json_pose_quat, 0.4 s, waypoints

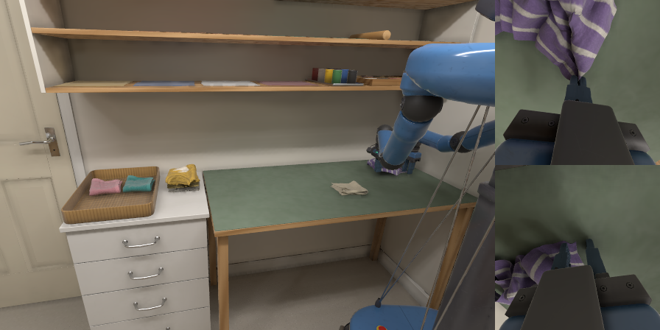R 694 -153 14, 0 0 -100, -95 -31 0, 30. L 630 49 42, 6 -4 -100, -97 -25 -5, 2. Base. Camera -848 753 620, 93 2 -36, 3 -100 2
{"right": {"position": [0.694, -0.153, 0.014], "rotation": [0.001, -0.808, 0.589, -0.001], "gripper": 0.030}, "left": {"position": [0.630, 0.049, 0.042], "rotation": [0.002, -0.790, 0.612, -0.036], "gripper": 0.002}, "base": [0.000, 0.000, 0.000]}

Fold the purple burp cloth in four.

{"right": {"position": [0.697, -0.152, 0.022], "rotation": [0.000, -0.808, 0.589, 0.000]}, "left": {"position": [0.631, 0.049, 0.041], "rotation": [0.002, -0.790, 0.612, -0.035], "gripper": 0.000}}
